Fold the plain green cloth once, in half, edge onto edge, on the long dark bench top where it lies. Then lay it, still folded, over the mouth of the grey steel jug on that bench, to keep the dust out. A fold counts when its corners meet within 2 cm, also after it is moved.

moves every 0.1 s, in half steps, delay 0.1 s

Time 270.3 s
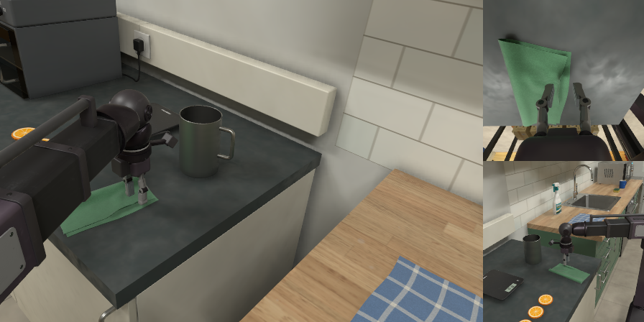C532 R456625410500600500581500442029e451576385

R504500527500432500500
R504500527498432499500
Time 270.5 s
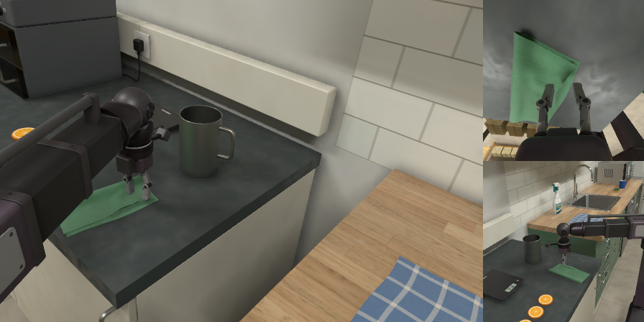C532 R456625413500600500594500465029e452576388

R504500527498432499500
R504500527500432500500
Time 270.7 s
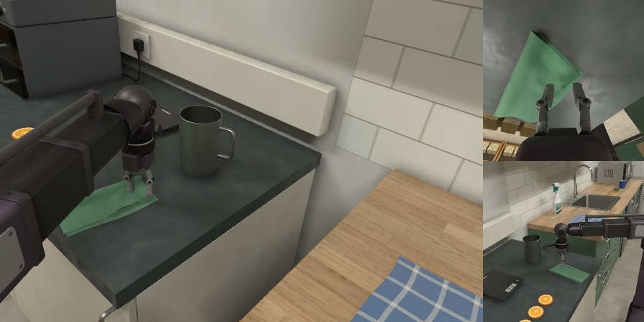C532 R457625416500600499600500490029e452576391

R505500525500432500500
R505500525500432500500
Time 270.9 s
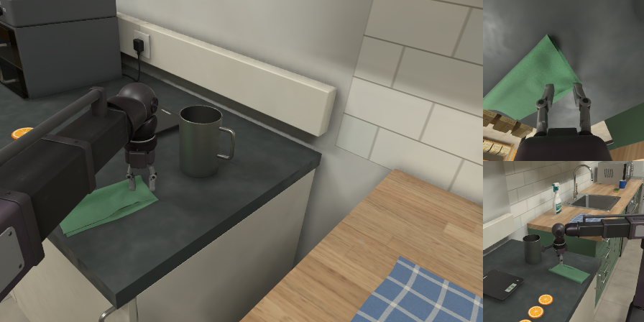C532 R457625419500600500599500516029e452576394

R505500525500434500500
R503500521500446500500
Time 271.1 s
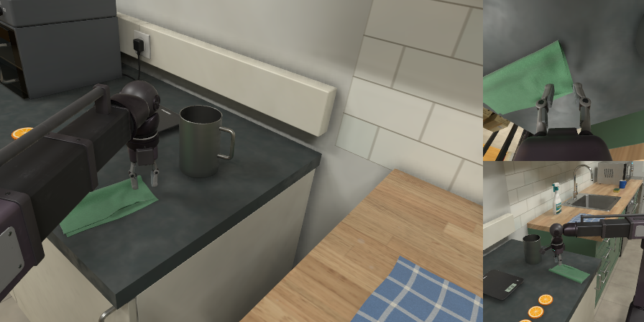C532 R458625422500600500591500541029e453576397

R501500514500464500500
R500500506500482500500
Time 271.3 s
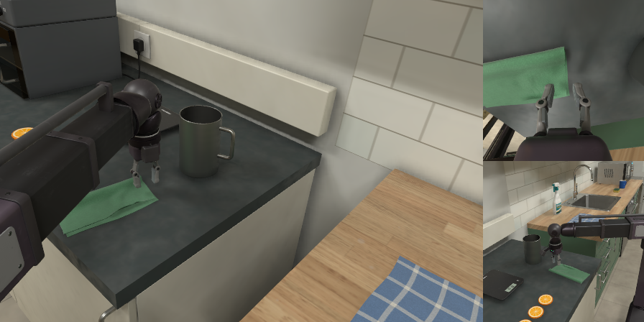C532 R458625424500600500582500557029e453576399

hold
R500500500
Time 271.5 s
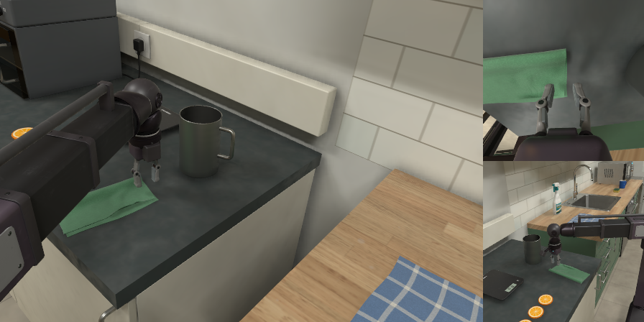C532 R458625424500600500579500561029e453576400

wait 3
R500502500
R500504500
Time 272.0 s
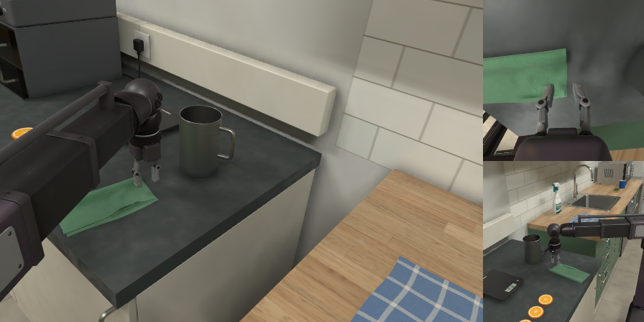C532 R458625424500600500579500561029e453576400

R500506500
R500506500
